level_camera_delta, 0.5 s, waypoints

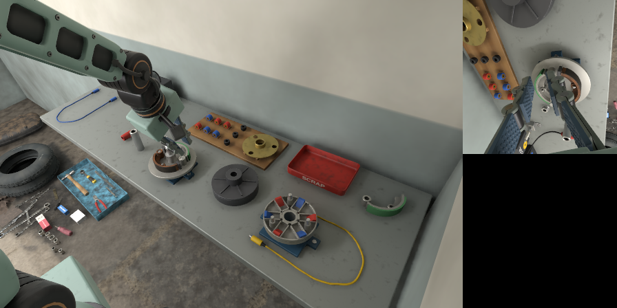R -173 452 542, 7 91 40, -57 37 -74, 23. Camera 588, -7 68 73, 99 10 0

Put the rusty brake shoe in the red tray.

R422500527507551545500
